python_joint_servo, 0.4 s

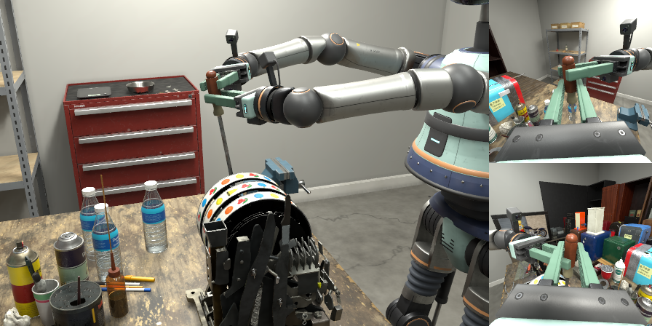R joints 108 4 -131 35 -128 -36 88, 726 49 1329, 54 84 1, 83 -53 -15, 25. L joints 108 13 -137 34 -134 -51 90, 721 50 1304, 48 -88 -6, -87 -48 10, 22. Torso joints 434. Camera 941 1044 1540, -25 -90 -35, -96 28 -2
right.servo_j([1.887, 0.066, -2.293, 0.608, -2.238, -0.626, 1.544])
right.gripper.move(0.025)
left.servo_j([1.886, 0.235, -2.396, 0.596, -2.338, -0.891, 1.574])
left.gripper.move(0.022)
torso.move(0.434)

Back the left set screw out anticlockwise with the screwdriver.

right.servo_j([1.942, 0.133, -2.195, 0.824, -2.166, -0.371, 1.378])
right.gripper.move(0.035)
left.servo_j([1.958, 0.345, -2.290, 0.889, -2.349, -0.598, 1.442])
left.gripper.move(0.000)
torso.move(0.433)
